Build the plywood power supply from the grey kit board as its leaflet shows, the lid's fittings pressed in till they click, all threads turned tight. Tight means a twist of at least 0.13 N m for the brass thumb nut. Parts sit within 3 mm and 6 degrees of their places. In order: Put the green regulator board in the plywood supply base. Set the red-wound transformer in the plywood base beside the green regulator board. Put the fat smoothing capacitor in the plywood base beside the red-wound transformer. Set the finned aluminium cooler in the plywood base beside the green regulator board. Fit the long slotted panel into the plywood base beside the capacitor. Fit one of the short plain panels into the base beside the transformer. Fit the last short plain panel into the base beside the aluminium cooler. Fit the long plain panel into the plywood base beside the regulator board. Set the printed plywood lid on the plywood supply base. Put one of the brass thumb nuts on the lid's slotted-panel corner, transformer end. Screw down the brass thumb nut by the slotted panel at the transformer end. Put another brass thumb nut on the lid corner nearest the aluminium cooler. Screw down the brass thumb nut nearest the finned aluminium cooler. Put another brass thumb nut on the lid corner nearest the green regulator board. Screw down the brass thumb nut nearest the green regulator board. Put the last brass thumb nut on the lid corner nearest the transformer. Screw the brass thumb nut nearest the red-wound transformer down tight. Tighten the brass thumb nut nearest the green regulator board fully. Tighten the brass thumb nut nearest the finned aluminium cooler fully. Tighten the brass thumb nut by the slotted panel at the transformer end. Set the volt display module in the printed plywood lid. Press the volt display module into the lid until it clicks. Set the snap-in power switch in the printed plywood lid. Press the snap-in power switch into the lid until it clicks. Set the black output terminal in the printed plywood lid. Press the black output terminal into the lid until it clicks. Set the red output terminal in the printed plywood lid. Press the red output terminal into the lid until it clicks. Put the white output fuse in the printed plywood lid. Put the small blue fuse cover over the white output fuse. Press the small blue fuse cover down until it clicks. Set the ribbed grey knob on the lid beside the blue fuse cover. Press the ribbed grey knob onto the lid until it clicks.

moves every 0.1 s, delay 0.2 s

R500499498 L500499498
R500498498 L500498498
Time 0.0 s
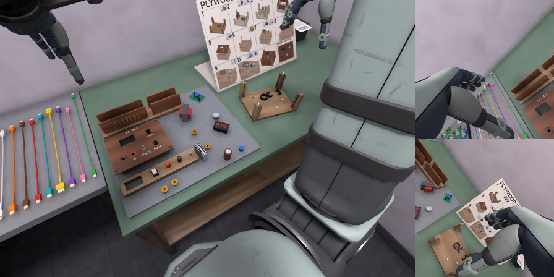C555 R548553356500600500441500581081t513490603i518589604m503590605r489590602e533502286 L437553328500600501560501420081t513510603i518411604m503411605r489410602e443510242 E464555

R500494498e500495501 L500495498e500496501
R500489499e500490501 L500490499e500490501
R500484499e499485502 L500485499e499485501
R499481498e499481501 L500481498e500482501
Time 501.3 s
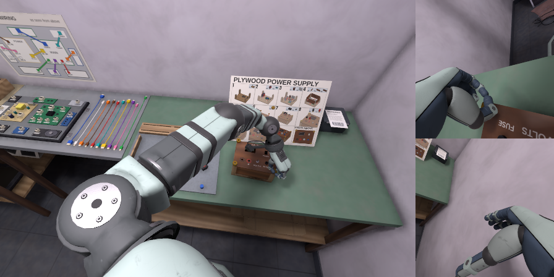C552 R631553207500600500568500573081t513490603i518589604m503590605r489590602e559502209 L563669341501600499441501580000t516469589i515449591m505463560r492466554e509585329 E543552

Lt499503500i500499500
Lt500499499
Lt500497500
hold
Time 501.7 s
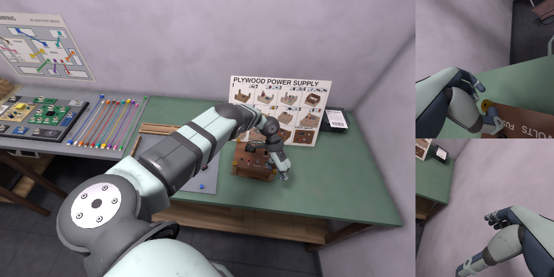C552 R631553207500600500568500573081t513490603i518589604m503590605r489590602e559502208 L563670341501600499440501580019t514483591i514440592m505463562r492466555e508585329 E543552

Lt500498500i500501500
hold
hold
hold
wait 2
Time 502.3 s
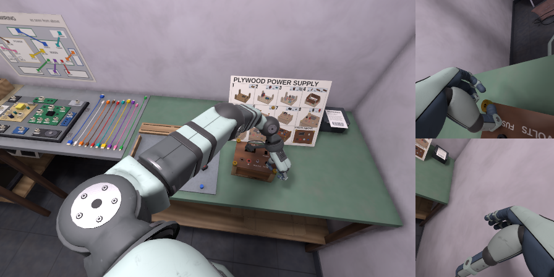C552 R631553207500600500568500573081t513490603i518589604m503590605r489590602e559502209 L563670341501600500440501580015t514480591i514441592m505463562r492466555e508585329 E543552

L498498498
hold
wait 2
L498497499
L498494499
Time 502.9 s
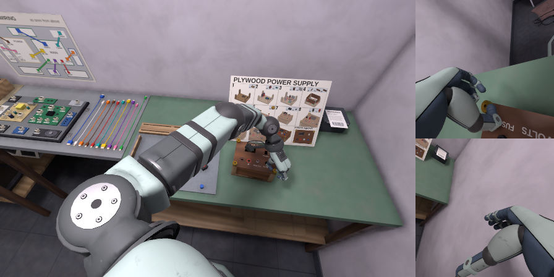C552 R631553207500600500568500573081t513490603i518589604m503590605r489590602e559502209 L562669341501600500440501580015t514480591i514441592m505463562r492466555e509584329 E543552

L499488498500497500500
L499484498500492500500
L499486498500479500500
L498491499500466500500
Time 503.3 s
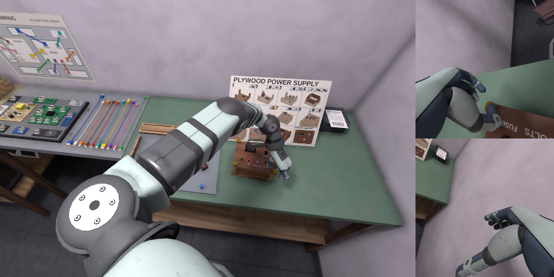C552 R631553207500600500568500573081t513490603i518589604m503590605r489590602e559502208 L563666341501600499438501578015t514480591i514441592m505463562r492466555e509581328 E543552

L497495500500456501500
L497497500500451501500
L497497499501451501500
L498498499501452501500
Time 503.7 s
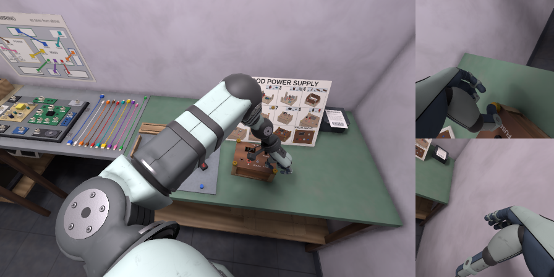C552 R630553207500600500568500573081t513490603i518589604m503590605r489590602e559502209 L562663341501600499407501536015t514480591i514441592m505463562r492466555e513564325 E543552

L498498500500451500500
L498498500500450500500
L499497500501449501500
L499497500501449501500
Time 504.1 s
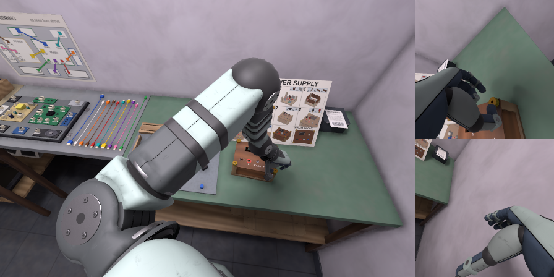C552 R631553207500600500568500573081t513490603i518589604m503590605r489590602e559502209 L562662341501600500406500466015t514480591i514441592m505463562r492466555e517551318 E543552

L499497500501451500500e509508492
L499497501501456500500e503514504
L498498502500468500500
L498499502500482500500
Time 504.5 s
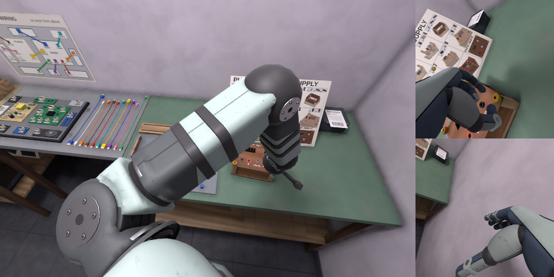C552 R631553207500600500568500573081t513490603i518589604m503590605r489590602e559502209 L562661342500600500452500413015t514480591i514441592m505463562r492466555e522549310 E543552

hold
hold
hold
hold
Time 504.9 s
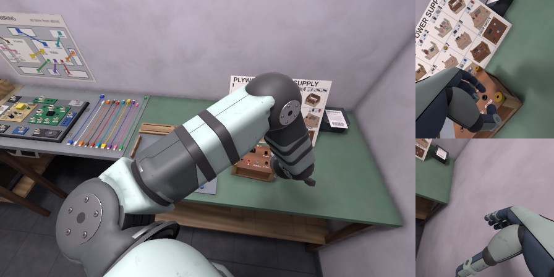C552 R630553207500600500568500573081t513490603i518589604m503590605r489590602e559502209 L562661342500600500473500404015t514480591i514441592m505463562r492466555e523553309 E543552

hold
hold
L498500501
L499500501
L499500501
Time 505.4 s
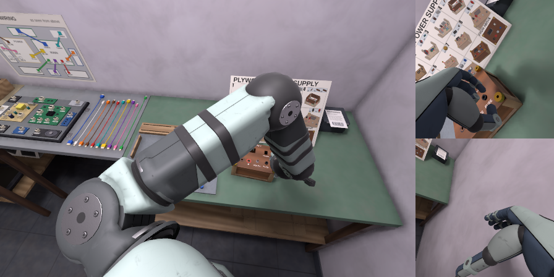C552 R631553207500600500568500573081t513490603i518589604m503590605r489590602e559502209 L562661342500600500473500404015t514480591i514441592m505463562r492466555e523553310 E543552

hold
hold
L500503502
L501508504500499500500
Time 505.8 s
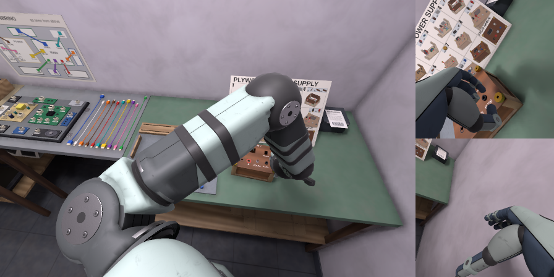C552 R631553207500600500568500573081t513490603i518589604m503590605r489590602e559502209 L562661342500600500473500404015t514480591i514441592m505463562r492466555e523553310 E543552

L501515505
L502518505
L501516503
L500511501
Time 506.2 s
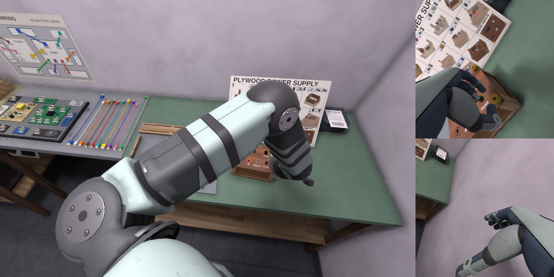C552 R631553207500600500568500573081t513490603i518589604m503590605r489590602e559502209 L563666344500600500474500404015t514480591i514441592m505463562r492466555e524557310 E543552

hold
hold
hold
hold
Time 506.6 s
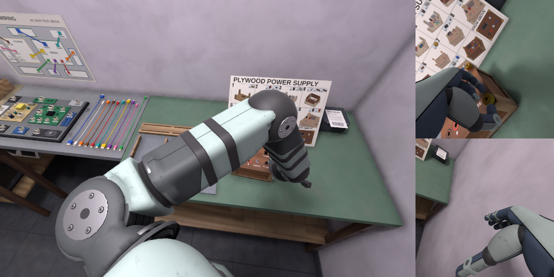C552 R630553207500600500568500573081t513490603i518589604m503590605r489590602e559502209 L563670344500600500474500404015t514480591i514441592m505463562r492466555e525562311 E543552

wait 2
Lt500498500i500504500
Lt500496500i500505500
Lt501496500i501505500
Li501505500
Lt501498500i501505500
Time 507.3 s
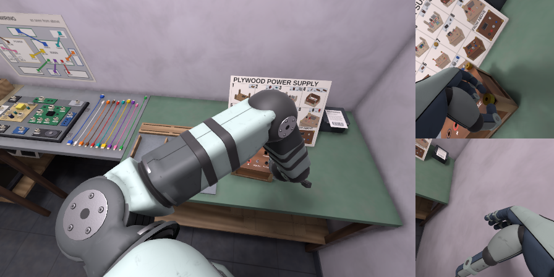C552 R631553207500600500568500573081t513490603i518589604m503590605r489590602e559502209 L564670344500600500474500404012t514478591i514444592m505463562r492466555e525562311 E543552

Lt500498500i500505500
Lt500497500i500500499
L498500499t500497500
Lt500494496i501509495m500500499r500500499
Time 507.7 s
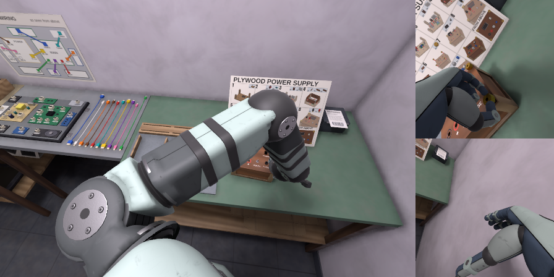C552 R631553207500600500568500573081t513490603i518589604m503590605r489590602e559502209 L564669345500600500474500404006t515475591i515449593m505463562r492466555e525562311 E543552

Lt501487492i503517490m500500497r500500498
Lt502481488i505522486
Lm500500497r500500498
L498500499500504500500t502479487i504521486m500500497r500500498
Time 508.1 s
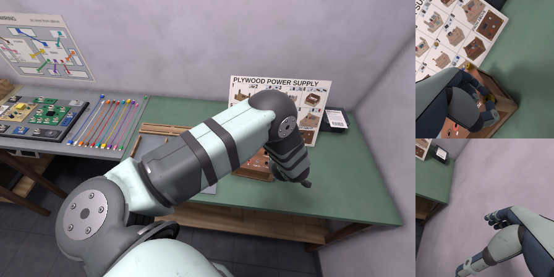C552 R630553207500600500568500573081t513490603i518589604m503590605r489590602e559502209 L563670345500600500474500404006t515474590i515449592m505463560r492466554e525562311 E543552

L498500499500510500500r500500498
L498500499500515500500m500500497r500500498
L499500499500518499500
L499500499500518499500i505522485m500500498r500500498
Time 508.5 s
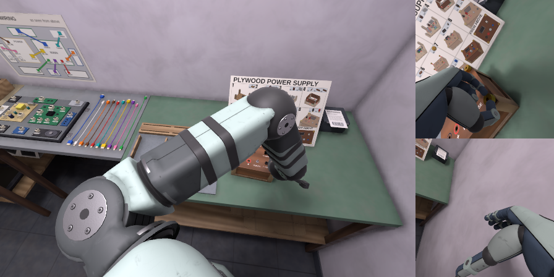C552 R630553207500600500568500573081t513490603i518589604m503590605r489590602e559502209 L563669345500600500465500406006t516474591i515449592m505463557r492466552e524561311 E543552

L499500499500518500500m500500498r500500498
L499500499500515500500
L499500499499510500500m500499498r500499498
L500500498499507500500
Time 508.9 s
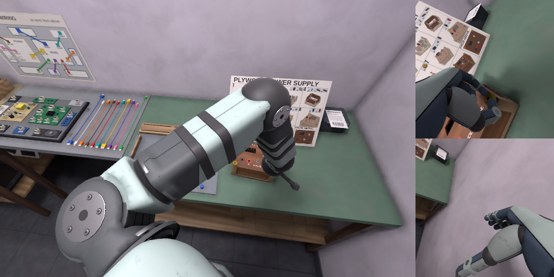C552 R631553207500600500568500573081t513490603i518589604m503590605r489590602e559502209 L563669345500600501443501418005t519474591i515449592m505463555r492466549e522558314 E543552

L500500498500506500500
L500500498500506500500
L499501499500506500500t497479486r500499499
L499501499500508500500
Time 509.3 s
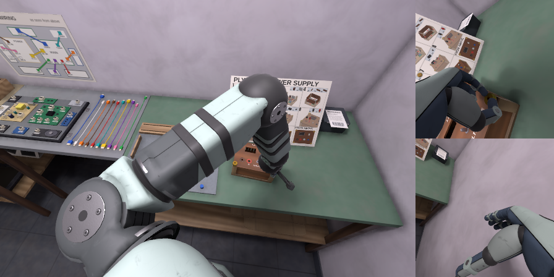C552 R631553207500600500568500573081t513490603i518589604m503590605r489590602e559502209 L564669344500600500434500425005t520474591i515450592m505462553r492465548e521557315 E543552

L499501499500513500500
L499501499500516500500
L499501500500517500500t495480486i505521484
L499500500500515500500
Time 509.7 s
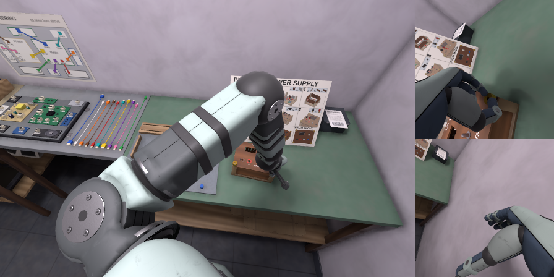C552 R631553207500600500568500573081t513490603i518589604m503590605r489590602e559502209 L564669345500600500424500435005t520474591i515450592m505462553r492464547e520557316 E543552

L499500500500511500500
L499500500500508500500
L498501500500506500500
L498501500500506500500
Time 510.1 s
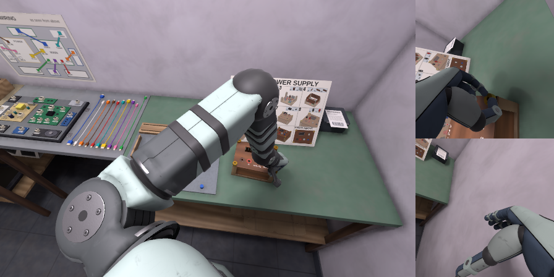C552 R631553207500600500568500573081t513490603i518589604m503590605r489590602e559502209 L564669344500600500413500450005t520473591i515450592m505462553r492464547e518557318 E543552

L499501500500506500500
L499501500500506500500
L498501500500506500500
L498501500500506500500
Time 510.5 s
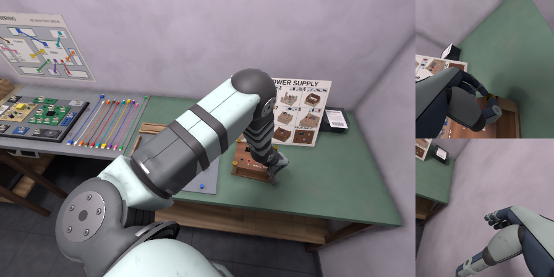C552 R631553207500600500568500573081t513490603i518589604m503590605r489590602e559502209 L564669344500600500409500458005t520473591i515450592m505462553r492464547e517557320 E543552

L498501500500506500500t494480486
L499499500500499500500
hold
hold
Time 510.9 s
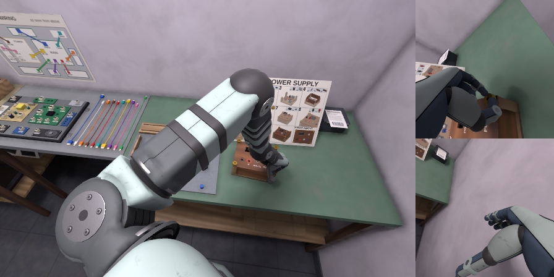C552 R631553207500600500568500573081t513490603i518589604m503590605r489590602e559502209 L564669344501600500406501465005t520473591i515450592m505462553r492464547e517558320 E543552

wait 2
Lt495485491i503516489
Lt498495498i501505498
Lt500501500i500499500
hold
Lt500501500
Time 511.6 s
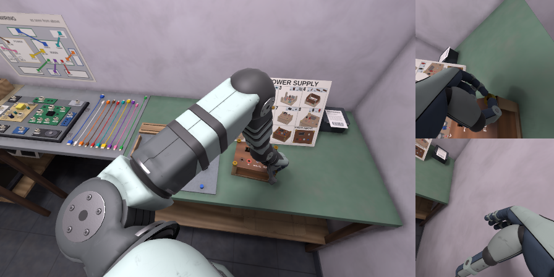C552 R631553207500600500568500573081t513490603i518589604m503590605r489590602e559502209 L564669344500600500408500462005t520474591i516450592m505462553r492464547e517558320 E543552

Lt500502500i499498500
Lt500504500i499496500
Lt498506500i499493500m500501503r500501503
Lt496505500m500500505r500502505
Lt496502500i500496499m500500505r500502506
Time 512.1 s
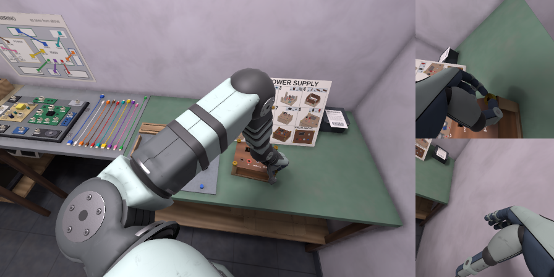C552 R631553207500600500568500573081t513490603i518589604m503590605r489590602e559502209 L564669344500600500408500462009t519476591i515447592m505462553r492464547e517558320 E543552

Lt497500500m500500505r500501505
Lt498500500m500501504r500500504
Lm500501504
hold
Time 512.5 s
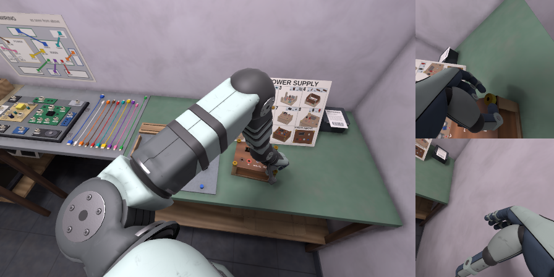C552 R631553207500600500568500573081t513490603i518589604m503590605r489590602e559502209 L564669344500600500408500462015t516480591i514442592m505463558r492466553e517558320 E543552

hold
hold
hold
hold
L499499499
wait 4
L498500499
L498501499
hold
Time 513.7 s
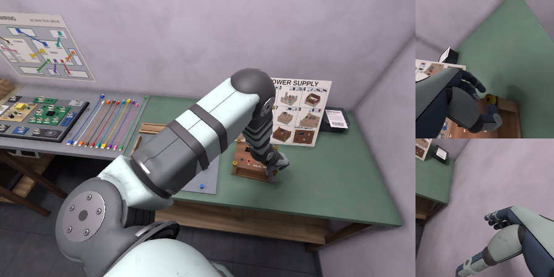C552 R631553207500600500568500573081t513490603i518589604m503590605r489590602e559502209 L564669344500600500408500462015t515480591i514441591m505464562r492466555e517557320 E543552

hold
L499500500
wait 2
Lt500498500i500502500
Lt500495500i500505500
hold
Li500505500
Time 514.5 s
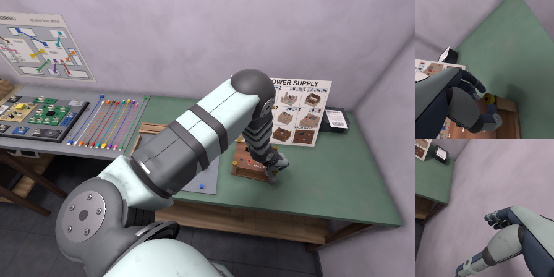C552 R631553207500600500568500573081t513490603i518589604m503590605r489590602e559502209 L564670344500600500408500462015t515480591i514442591m505464562r492466555e517558320 E543552

Li501505500
Lt500498499i501505500
Li500503500
Lt500498498i500504498
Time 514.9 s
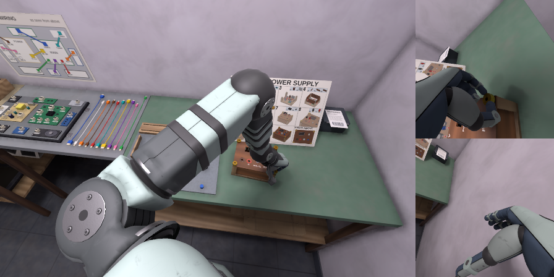C552 R631553207500600500568500573081t513490603i518589604m503590605r489590602e559502209 L564670344500600500408500462007t515475591i515448592m505464562r492466555e517558320 E543552

Lt501487494i502513492m500500498r500500498
Lt503479488i505520485m500500497
L498499500500501500500t503476485i505522483r500500497
L498499500500505500500t504475484i506523482m500500497
L499499500500509500500i506524482m500500497r500500498
L499500500500511500500r500500498
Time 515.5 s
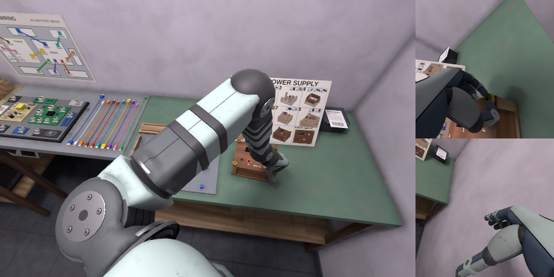C552 R631553207500600500568500573081t513490603i518589604m503590605r489590602e559502209 L564670344500600500407500463005t515474590i515449592m505464560r492466553e517558320 E543552

L499500499500512499500i506524481m500500497r500500498
L498500499500513499500
L499500499500512500500i506524480m500500497r500500498
L499500499500509500500
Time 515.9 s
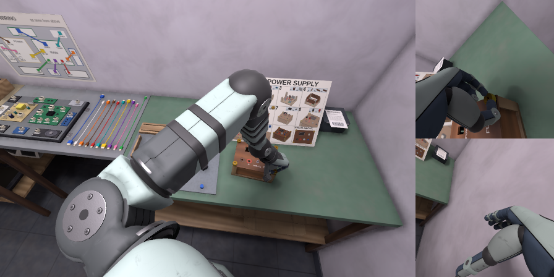C552 R631553207500600500568500573081t513490603i518589604m503590605r489590602e559502209 L564669344501600501402501478005t517474591i515449593m505464556r492466550e516559321 E543552

L498500498499506500500
L498500498499505500500t499475483m500499499r500499498
L499500499500504500500
L499501499500504499500
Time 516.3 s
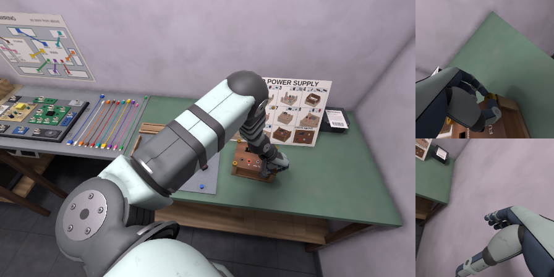C552 R631553207500600500568500573081t513490603i518589604m503590605r489590602e559502209 L564669344500600500401500490005t519474591i515449593m505464554r492466549e515560322 E543552

L499501499500504499500
L499501499500504500500i506524479r499499500
L499499500500499500500
hold
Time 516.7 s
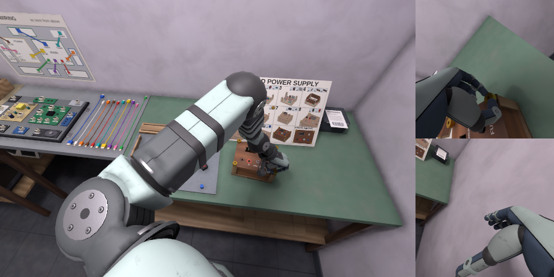C552 R631553207500600500568500573081t513490603i518589604m503590605r489590602e559502209 L564669344501600500400501495005t519474591i515449593m505463553r492465547e515561323 E543552

hold
hold
hold
Lt498485492i503516490
Lt500498499i501502499
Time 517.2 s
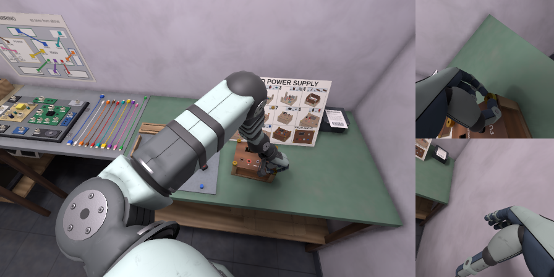C552 R631553207500600500568500573081t513490603i518589604m503590605r489590602e559502209 L564669344500600500400500493005t519474591i515449593m505463553r491464547e515561323 E543552

Lt500501500i500499500
hold
Lt500501500i499499500
Lt500502500i500499500
Lt500505500i499495500
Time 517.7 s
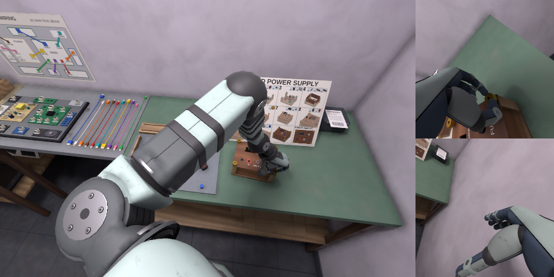C552 R631553207500600500568500573081t513490603i518589604m503590605r489590602e559502209 L564669344501600500400501493007t519475591i515448593m505463553r491464547e515561323 E543552

Lt498506500i499491499m500501504r500501504
Lt496504500i499494499m500501506
Lt496501500m500501507r500501505
Lm500500505r501501504
Lm500500503r501501504
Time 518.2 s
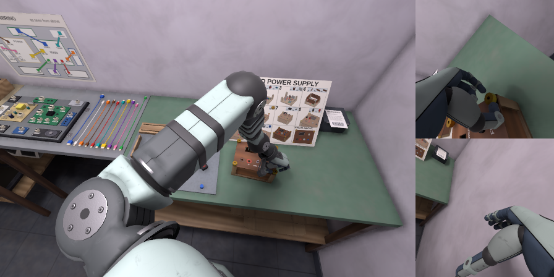C552 R631553207500600500568500573081t513490603i518589604m503590605r489590602e559502209 L564669344501600500400501494016t517480591i514441592m505464556r491465550e515561323 E543552

Lm500499502
Lt499500499
hold
Li500501500
